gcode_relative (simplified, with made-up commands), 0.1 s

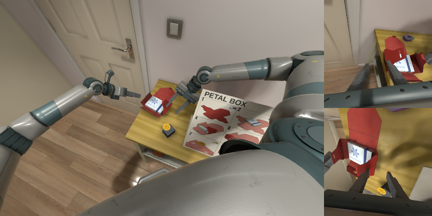R 473 -241 61, 5 55 -84, -72 -56 -41, 59. L 655 -60 63, 17 -66 -73, -71 -59 38, 60. Base. Head -22 55. Camera 122 -29 660, 52 -21 -83, -38 -93 0

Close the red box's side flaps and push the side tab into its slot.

T1 G91 G1 X0.0 Y0.0 Z0.0 A-0.1 B-0.1 C-0.2 S58.7
T2 G91 G1 X3.0 Y-6.1 Z-0.3 A0.2 B0.1 C-0.7 S59.7
